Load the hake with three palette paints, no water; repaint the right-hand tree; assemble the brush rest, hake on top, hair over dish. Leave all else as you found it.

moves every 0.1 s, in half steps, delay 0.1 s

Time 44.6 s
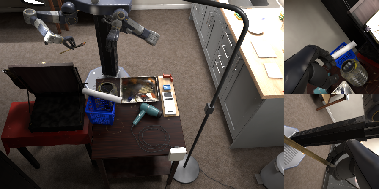C552 R368830621549587494514499599007t514536624i524557625m507560625r490543557l479540553e290779650 L450784569492594467524534591021t515471624i523435625m506436625r490460566l478461560e525790610

R520502500492494512500e513506466
R508500502e510502482
R502498502e504500494
Re502500498
hold
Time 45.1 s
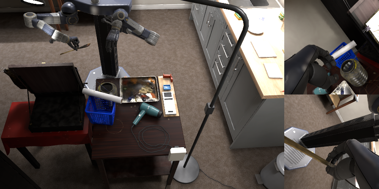C552 R373831621540591491508506599007t514536624i524557625m507560625r490543557l479540553e293780642 L450784569492594467524534591021t515471624i523435625m506436625r490460566l478461560e525790610

hold
Re498524496
Re498544492
Re500548490
R500500502500500502500
hold
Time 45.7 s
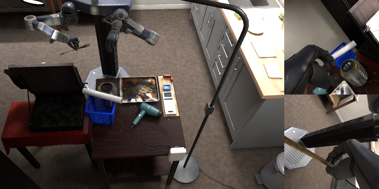C552 R373831621541591491508506599007t514536624i524557625m507560625r490543557l479540553e293788640 L450784569492594467524534591021t515471624i523435625m506436625r490460566l478461560e525790610

hold
hold
hold
hold
B502507507
B505518519
